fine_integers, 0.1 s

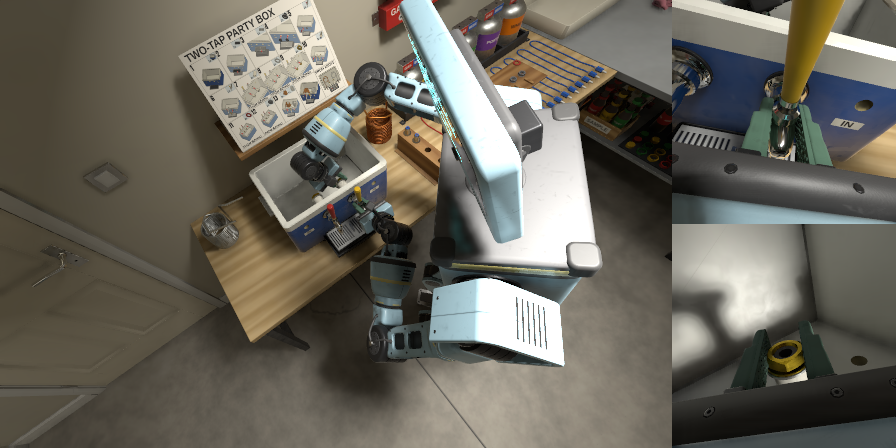R 454 -238 148, -35 -36 -87, -61 -62 50, 30. L 363 -143 163, 69 -63 -36, -68 -73 -2, 23. Base. Camera 175 386 1079, 24 -42 -87, -96 -22 -16
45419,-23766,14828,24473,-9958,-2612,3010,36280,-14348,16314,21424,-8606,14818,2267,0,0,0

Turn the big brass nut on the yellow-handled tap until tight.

45420,-23765,14827,24474,-9930,-2616,4210,36295,-14377,16321,21378,-8634,14809,0,1,-9,-1
